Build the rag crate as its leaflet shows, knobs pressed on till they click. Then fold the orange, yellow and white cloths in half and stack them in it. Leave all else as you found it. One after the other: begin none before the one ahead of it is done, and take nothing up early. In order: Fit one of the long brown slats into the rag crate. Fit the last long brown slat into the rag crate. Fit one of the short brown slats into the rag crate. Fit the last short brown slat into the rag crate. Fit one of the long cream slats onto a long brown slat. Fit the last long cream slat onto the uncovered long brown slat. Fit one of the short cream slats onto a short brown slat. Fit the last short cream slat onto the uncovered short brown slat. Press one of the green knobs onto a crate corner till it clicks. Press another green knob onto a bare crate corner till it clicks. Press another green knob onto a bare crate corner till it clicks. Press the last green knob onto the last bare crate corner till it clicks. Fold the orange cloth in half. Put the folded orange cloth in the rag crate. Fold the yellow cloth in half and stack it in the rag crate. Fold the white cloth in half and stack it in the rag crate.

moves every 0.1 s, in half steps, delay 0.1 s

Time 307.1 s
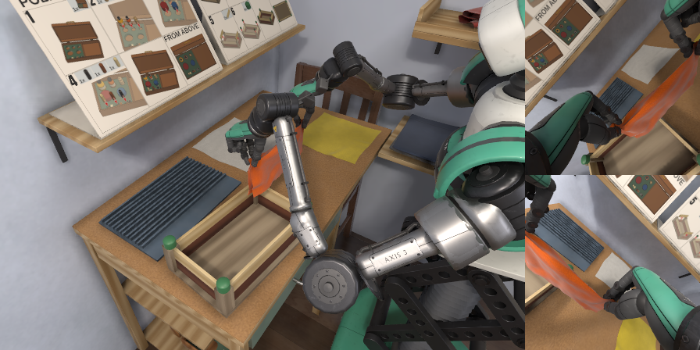C540 R521633461501600500413501549000t515536626i524548625m506548626r490541561l479540555e598629496 L489634419500600499564500424000t515465626i524451625m507450627r490459561l479460555e530636338

R450498447 L450500447
R450500445 L450500447
R450500447 L450498445
R450500447e459472467 L450498445
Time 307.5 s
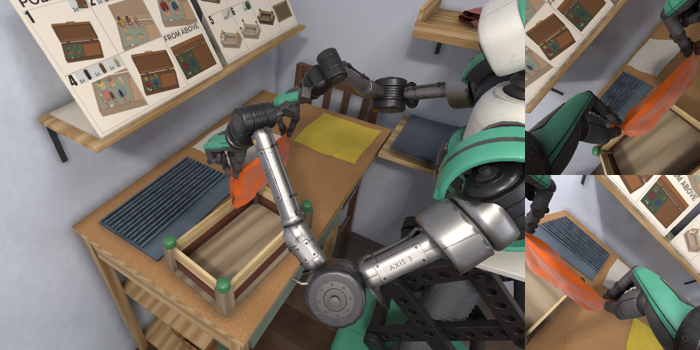C540 R510633450501600500413501549000t515536626i524548625m506548626r490541561l479540555e587626487 L479634409500600499565499424000t515465626i524451625m507450627r490459561l479460555e530634332

R450498447e459454477 L450500447
R452498448e461444480 L450500447
R453502450e465446478 L451502450
R455506454e467446477 L453504452
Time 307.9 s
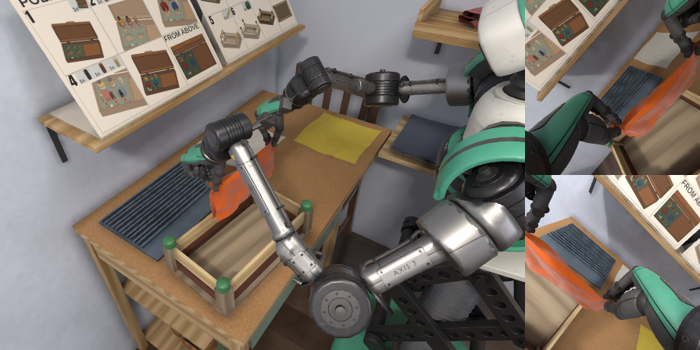C540 R500633439501600501413501549000t515536626i524548625m506548626r490541561l479540555e579616482 L468634398500600499565499424000t515465626i524451625m507450627r490459561l479460555e530632328

R458514461e473458477 L458514459
R463522468e482480475 L463522468
R471534479e490500476 L471534479
R478542486 L478540486
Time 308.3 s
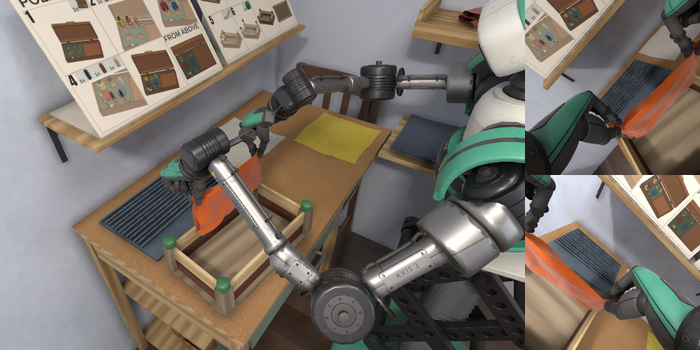C540 R492637433501600501413501549000t515536626i524548625m506548626r490541561l479540555e575611476 L460639391500600500565499424000t515465626i524451625m507450627r490459561l479460555e531631326

R485548494 L485548494
R490550500 L488548500
R493548505 L491550505
R495546505 L493546505
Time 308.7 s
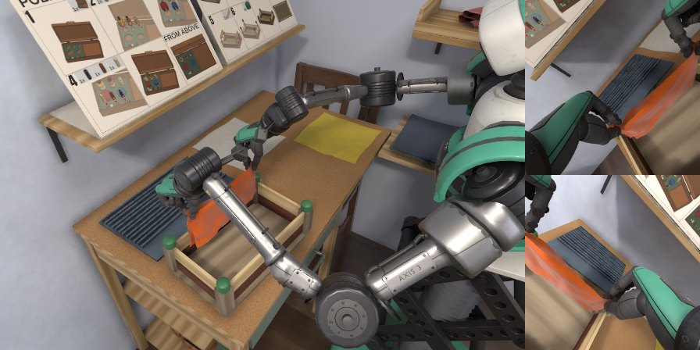C540 R489648432501600500413501549000t515536626i524548625m506548626r490541561l479540555e575615475 L458649391500600499564499424000t515465626i524451625m507450627r490459561l479460555e533634326

R495540505 L495540503
R497536504 L495534503
R497528504 L497528504
R497524504 L497524504
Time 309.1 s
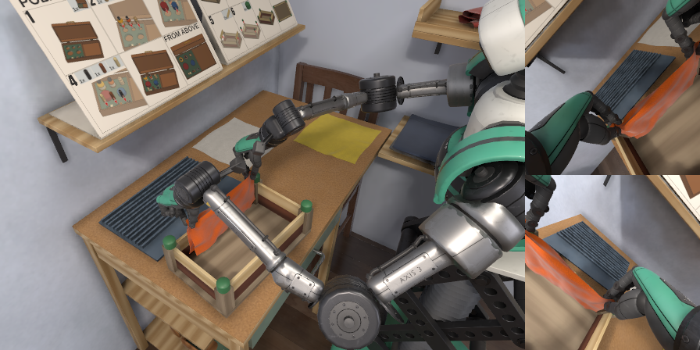C540 R488655433501600500413501549000t515536626i524548625m506548626r490541561l479540555e576618474 L457656391500600499565499424000t515465626i524451625m507450627r490459561l479460555e534636326

R497518504 L498516502
R500512502 L498512502
L500506500
hold
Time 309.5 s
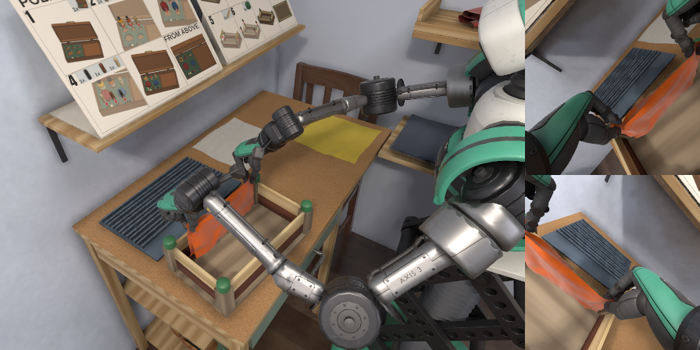C540 R488658433501600500413500549000t515536626i524548625m506548626r490541561l479540555e577619474 L456659392500600499565499424000t515465626i524451625m507450627r490459561l479460555e535637326

R500500500
hold
hold
hold
hold
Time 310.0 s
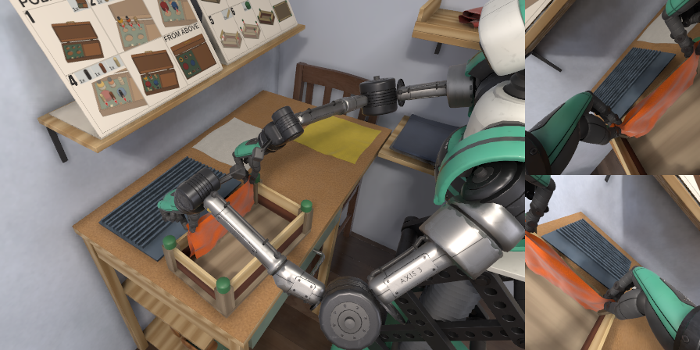C540 R488658433501600500413500549000t515536626i524548625m506548626r490541561l479540555e577620474 L456659392500600499565500424000t515465626i524451625m507450627r490459561l479460555e535637326

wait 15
R502502500 L500502500
R502506498 L502506498
R504512499 L504512499
R505516497 L505516497
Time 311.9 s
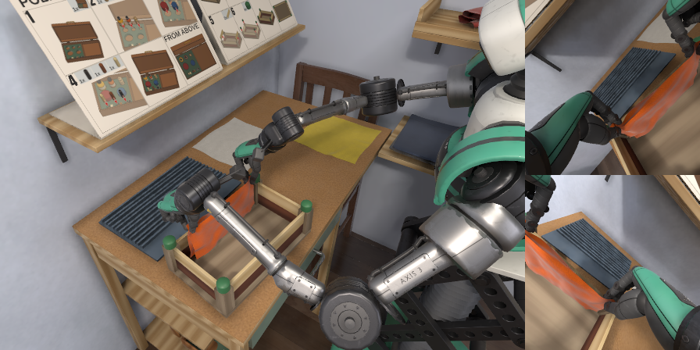C540 R488659433501600500413500549000t515536626i524548625m506548626r490541561l479540555e577620474 L457660392500600499565499424000t515465626i524451625m507450627r490459561l479460555e535638326

R507520495 L505520495
R507522493e502506502 L505522493
R511524492 L512524490
R516524488502500502500 L516526486502500502500
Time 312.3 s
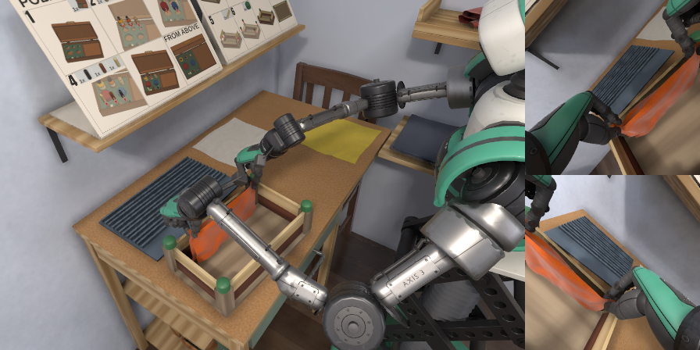C540 R489663432501600500413500549000t515536626i524548625m506548626r490541561l479540555e577622474 L458665390500600499565500424000t515465626i524451625m507450627r490459561l479460555e537640324

R521524485 L519524485
R521524483502500502500 L521524483502500502500
R523524481502500502500 L521522483502500502500
R523524481502500502500 L521524481502500502500
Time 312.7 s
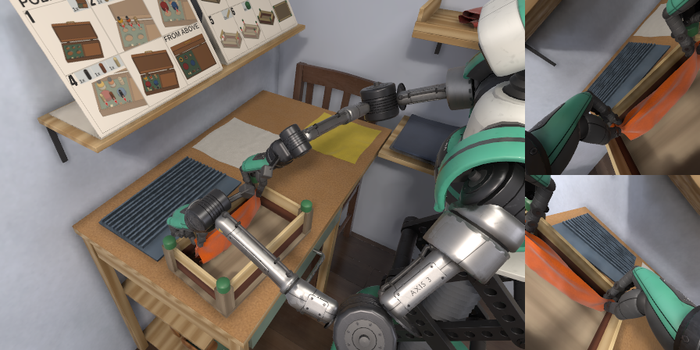C540 R493668429499600501413498549000t515536626i524548625m506548626r490541561l479540555e579625474 L461670387498600501565502424000t515465626i524451625m507450627r490459561l479460555e542642319

R523522481502500502500 L521522481
R523522481 L523522481
R523520481 L523522481
R523520481 L523520481
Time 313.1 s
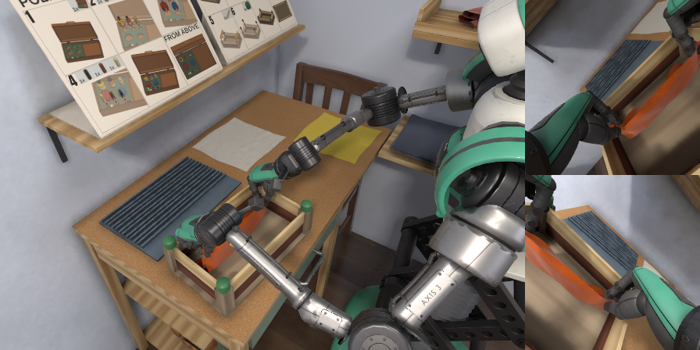C540 R498673425498600502413497549000t515536626i524548625m506548626r490541561l479540555e581628474 L466674384497600501565503424000t515465626i524451625m507450627r490459561l479460555e548644314

R524520479 L523520481
R523520481e503506496 L523520481
R521518481 L521518481
R519514485 L519516485
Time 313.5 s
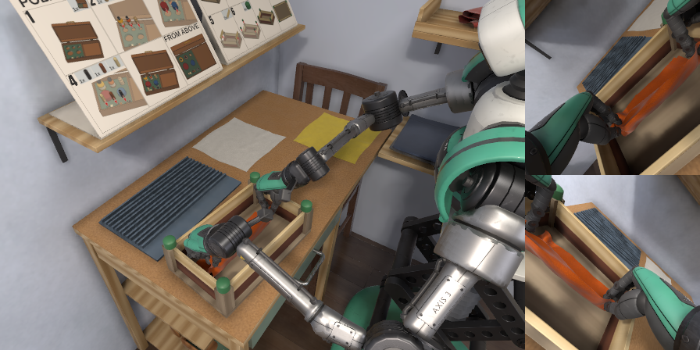C540 R502677421498600502413497549000t515536626i524548625m506548626r490541561l479540555e582630473 L471679380498600501565503424000t515465626i524451625m507450627r490459561l479460555e553644309

R516514486 L514512488
R514510490 L512510490
R509506493 L509508491
R507504495 L507506493
